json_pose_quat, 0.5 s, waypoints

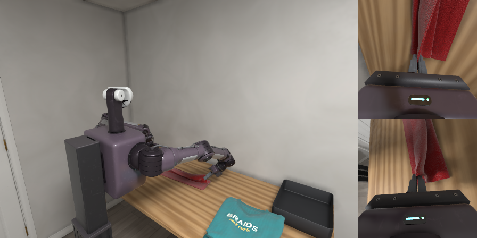R 611 -150 71, -34 62 -71, 91 1 -42, 3. L 577 356 75, 30 3 -95, -95 -11 -30, 3. Base. Camera -375 -772 779, 73 64 -24, 66 -75 0
{"right": {"position": [0.611, -0.150, 0.071], "rotation": [0.371, -0.700, -0.604, -0.081], "gripper": 0.003}, "left": {"position": [0.577, 0.356, 0.075], "rotation": [0.112, -0.737, 0.658, -0.103], "gripper": 0.003}, "base": [0.000, 0.000, 0.000]}

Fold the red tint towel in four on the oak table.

{"right": {"position": [0.611, -0.150, 0.066], "rotation": [0.370, -0.700, -0.605, -0.082], "gripper": 0.000}, "left": {"position": [0.576, 0.356, 0.070], "rotation": [0.111, -0.738, 0.657, -0.103], "gripper": 0.000}}
